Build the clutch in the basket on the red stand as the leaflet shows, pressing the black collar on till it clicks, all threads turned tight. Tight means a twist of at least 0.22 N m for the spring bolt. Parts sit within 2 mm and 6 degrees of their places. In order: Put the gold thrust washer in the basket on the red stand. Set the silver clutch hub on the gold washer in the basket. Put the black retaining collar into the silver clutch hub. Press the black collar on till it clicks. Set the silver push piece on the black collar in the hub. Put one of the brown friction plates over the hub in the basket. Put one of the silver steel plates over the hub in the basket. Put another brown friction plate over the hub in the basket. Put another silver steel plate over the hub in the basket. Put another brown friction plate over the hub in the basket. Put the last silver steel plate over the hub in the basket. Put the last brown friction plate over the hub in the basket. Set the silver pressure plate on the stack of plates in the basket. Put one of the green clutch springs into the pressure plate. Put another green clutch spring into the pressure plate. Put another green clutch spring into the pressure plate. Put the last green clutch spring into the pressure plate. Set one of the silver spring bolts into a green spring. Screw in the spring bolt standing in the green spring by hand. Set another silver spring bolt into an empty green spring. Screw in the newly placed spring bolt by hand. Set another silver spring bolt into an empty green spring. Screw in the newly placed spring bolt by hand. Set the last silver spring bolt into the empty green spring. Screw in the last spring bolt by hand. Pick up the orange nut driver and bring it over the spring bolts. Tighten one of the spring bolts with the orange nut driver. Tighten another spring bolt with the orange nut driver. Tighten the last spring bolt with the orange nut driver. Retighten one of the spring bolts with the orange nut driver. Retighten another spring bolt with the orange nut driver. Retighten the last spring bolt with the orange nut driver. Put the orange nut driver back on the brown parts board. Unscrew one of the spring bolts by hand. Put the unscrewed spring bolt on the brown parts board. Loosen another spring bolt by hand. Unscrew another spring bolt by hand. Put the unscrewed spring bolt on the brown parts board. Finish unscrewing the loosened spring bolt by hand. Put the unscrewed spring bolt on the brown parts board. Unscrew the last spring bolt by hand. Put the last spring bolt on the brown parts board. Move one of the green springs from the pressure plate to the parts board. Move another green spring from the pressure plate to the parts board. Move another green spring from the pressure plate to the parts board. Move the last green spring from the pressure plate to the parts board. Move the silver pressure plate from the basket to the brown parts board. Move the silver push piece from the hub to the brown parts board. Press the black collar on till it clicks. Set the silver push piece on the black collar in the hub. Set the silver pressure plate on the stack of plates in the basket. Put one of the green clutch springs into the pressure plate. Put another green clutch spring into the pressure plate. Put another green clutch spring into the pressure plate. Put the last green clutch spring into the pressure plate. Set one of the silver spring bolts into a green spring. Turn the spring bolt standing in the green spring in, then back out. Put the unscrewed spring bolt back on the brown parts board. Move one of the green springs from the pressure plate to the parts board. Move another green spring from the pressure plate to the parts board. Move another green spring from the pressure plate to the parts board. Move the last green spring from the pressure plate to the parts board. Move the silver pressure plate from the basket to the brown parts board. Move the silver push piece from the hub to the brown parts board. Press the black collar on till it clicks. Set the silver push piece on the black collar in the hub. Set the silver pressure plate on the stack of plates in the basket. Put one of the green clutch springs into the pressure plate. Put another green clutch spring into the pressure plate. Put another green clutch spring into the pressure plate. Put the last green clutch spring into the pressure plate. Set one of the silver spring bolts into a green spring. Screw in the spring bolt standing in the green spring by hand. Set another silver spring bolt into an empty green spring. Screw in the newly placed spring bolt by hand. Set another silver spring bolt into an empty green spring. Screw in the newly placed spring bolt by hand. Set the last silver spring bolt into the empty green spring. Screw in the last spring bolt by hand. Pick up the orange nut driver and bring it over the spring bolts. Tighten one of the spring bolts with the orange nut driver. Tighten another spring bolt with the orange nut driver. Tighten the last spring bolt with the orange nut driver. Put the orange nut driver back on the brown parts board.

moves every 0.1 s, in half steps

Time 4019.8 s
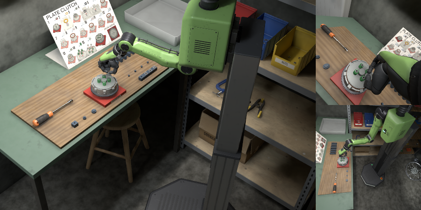C543 R456826657505600494410507544000t517535607i519555608m507545563r490543556e547790636

hold
hold
hold
hold
hold
R500504500502498504500
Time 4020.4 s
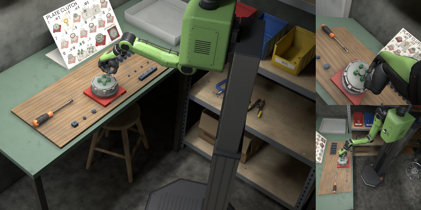C543 R456826657504600494410506544000t517535607i519555608m507545563r490543556e547790636

R500508500504496508500
R500510500507492512500
R500510500509490516500
R502510498511490517500
R502510498511490519500
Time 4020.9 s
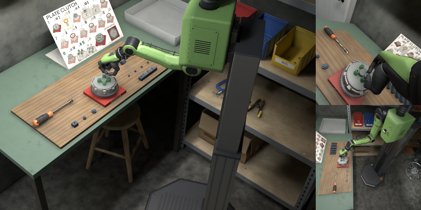C543 R456829657493600501408494538000t517535607i519555608m507545563r490543556e553791634

R504508498511492519500
R504508498509492518500
R502506498507494512500
R502508498504496508500
R502508498
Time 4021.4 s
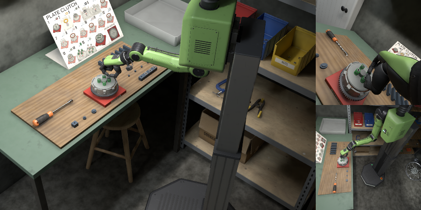C543 R456830657481598507407479531000t517535607i519555608m507545563r490543556e560791633

R504508498
R504504498
R504504498500500498500i500497499
R502504498498502494500
R498502500493504490500
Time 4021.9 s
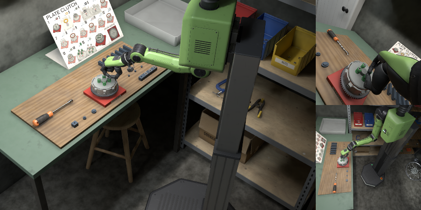C543 R457831657481598507407480531000t517534607i519555608m507545563r490543556e561791632

R496500502491506486500
R496500502491508484500
R496500502491508484500
R496502502491508484500
R494502502491508484500
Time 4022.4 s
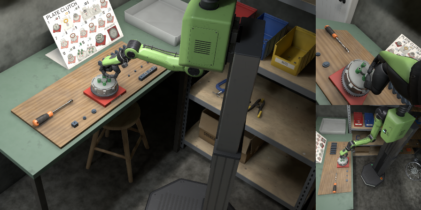C543 R457832657494600500408495538000t517535607i519555608m507545563r490543556e554791634

R496500502491508484500
R496500502493506486500
R496500502495504490500
R498500500498502494500t501506497i501495497
hold
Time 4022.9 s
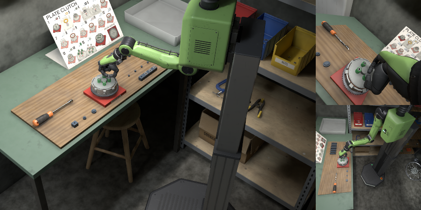C543 R456832657504600495410506543000t517535606i519556608m507545563r490543556e548790635

hold
R500500500
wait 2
Rt501503499i501497499
Rt499500500i500499500
Rt500498500i500502500
Rt500497501i499503500
Rt500495500i499506500m500500501r500500501
Ri499507500m500499505r500498505
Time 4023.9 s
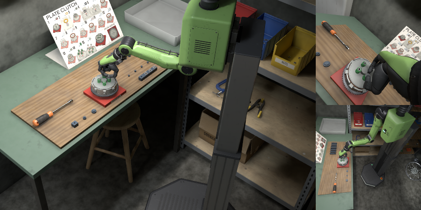C543 R456832657504600495410506543005t517532607i518559608m507545563r490543556e548790635

Rm500500506r500497506
Rm500500506r500498506
Rm500500506r500500505
Rm500499505r500500504
hold
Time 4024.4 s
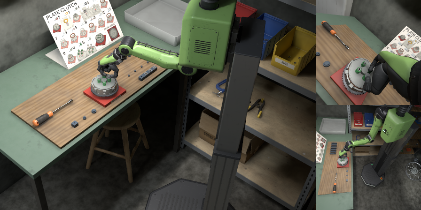C543 R456832657504600495410506543009t517530606i518564608m507544572r490540565e548790635

Ri500500499
R500498500m500500501
R500494500
R500488500500500502500
R500480500502500504500
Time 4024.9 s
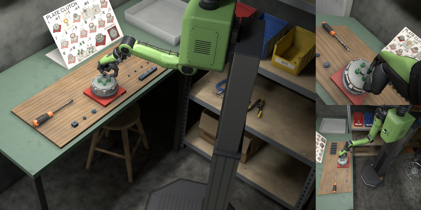C543 R456830657504600495410505543009t517530606i518564607m507543574r490540566e548790635

R502478500502498504500
R504476502504496504500
R504480504506494504500
R504484506506494504500
R504490504504496502500
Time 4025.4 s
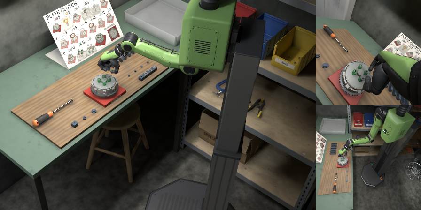C543 R457825658500600500408500539009t517530606i518564607m507543574r490540566e550790636

hold
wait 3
Ri500500501
Rt501497504i499504506
Rt501487514i498517515
Rt501471518i497531516
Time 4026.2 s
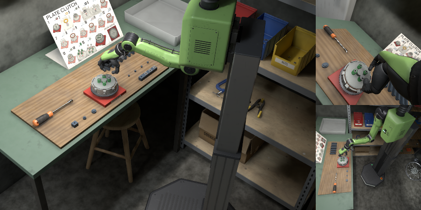C543 R457825658500600500408500539023t518522616i516576620m507543574r490540566e550790636

Rt501467512i499534508
Rt498472503
Rt497485498i501510498
hold
hold
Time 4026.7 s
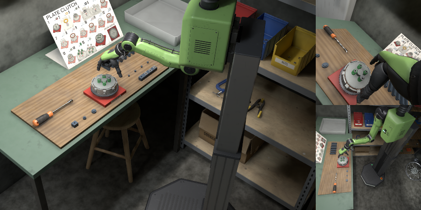C543 R457825658500600500408500539071t516488623i515605623m507543574r490540566e550790636

hold
Rt500502501i500498501
Rt500514502i500484502
Rt500517502i500482502
Rt500513500
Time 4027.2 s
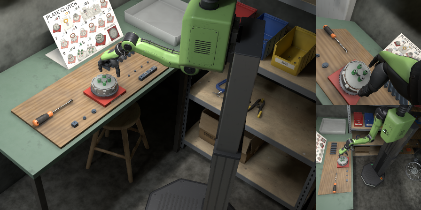C543 R457825658500600500408500539049t516502625i515589626m507543574r490540566e550790636

Rt500508499i500489499
Rt500510500i500489500
Rt500514500i500488500
Rt500512500i500488500
Rt500509500i500489500
